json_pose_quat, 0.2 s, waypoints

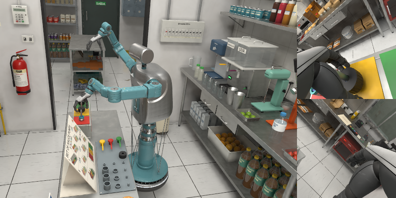R 403 -409 487, 0 0 -100, 100 0 0, 96, tips 15 -12 123, 21 106 124, 4 106 125. L 579 20 140, 1 0 -100, -94 -34 0, 70, tips 15 -2 124, 24 -87 126, 6 -87 125. Base. Camera 731 1739 1039, -34 -84 -42, -94 34 8
{"right": {"position": [0.403, -0.409, 0.487], "rotation": [0.001, -0.707, -0.707, 0.001], "gripper": 0.096, "thumb": [0.015, -0.012, 0.123], "index": [0.021, 0.106, 0.124], "middle": [0.004, 0.106, 0.125]}, "left": {"position": [0.579, 0.020, 0.140], "rotation": [0.001, -0.819, 0.574, -0.003], "gripper": 0.070, "thumb": [0.015, -0.002, 0.124], "index": [0.024, -0.087, 0.126], "middle": [0.006, -0.087, 0.125]}, "base": [0.000, 0.000, 0.000]}

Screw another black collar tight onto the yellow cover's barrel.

{"right": {"position": [0.403, -0.408, 0.487]}, "left": {"rotation": [0.000, -0.819, 0.574, -0.001], "gripper": 0.066, "thumb": [0.015, -0.006, 0.125]}}
